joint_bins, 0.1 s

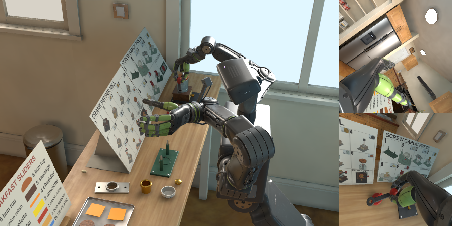R joints 111 113 -82 113 85 -79 36, 321 -540 191, 14 22 -97, 85 -53 0, 14, tips 15 32 124, 24 62 126, 6 60 125, -10 42 56, -22 41 51. L joints 9 146 53 140 -109 109 16, 319 251 537, 98 11 17, 13 -99 -9, 96, tips 15 12 123, 21 -106 124, 4 -106 125, -13 -107 122, -28 -104 102. Torso joints 394. Base. Camera 79 1352 1291, 13 -82 -56, -99 -15 1

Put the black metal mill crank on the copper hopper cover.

126 125 130 110 129 129 115 0 128 128 128 128 128 128 128 128 128 128 128 128 128 128 128 128 128 128 128 128 128 128 255 128 128 128 128 128 128 128 128 128 128 128 128 128 128 128 128 128 128 128
